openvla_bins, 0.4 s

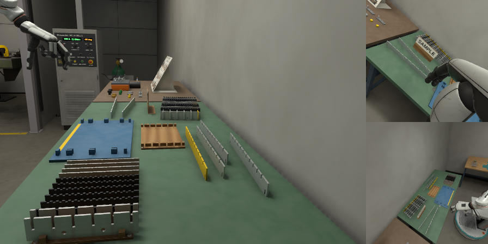R -624 -260 1260, -2 97 26, 95 -6 31, 129, tips 21 -10 177, 34 138 179, 9 143 178, -14 57 94, -30 55 85. Base. Camera 344, 2 -96 -26

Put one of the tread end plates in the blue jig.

164 149 86 129 176 139 175 128 139 128 128 116 128 128 117 128 128 128 128 128 128 128 128 128 128
